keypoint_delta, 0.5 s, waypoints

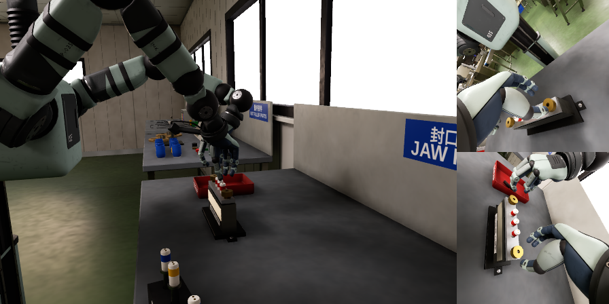R -17 208 827, 1 100 0, 50 -1 86, 34, tips 7 16 104, 21 61 105, 5 65 106, -9 35 49. L -52 210 999, -1 100 0, 85 1 52, 35, tips 12 -15 105, 19 -64 106, 5 -62 105, -8 -35 50. Base. Camera 1231, 0 18 98, 100 3 0

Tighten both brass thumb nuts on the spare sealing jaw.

R477446439493501488509500515t505492501i499509501m501505500r500499506 L459445548511500508486500493t500506500i501493500m501492500r500501506 B500500500
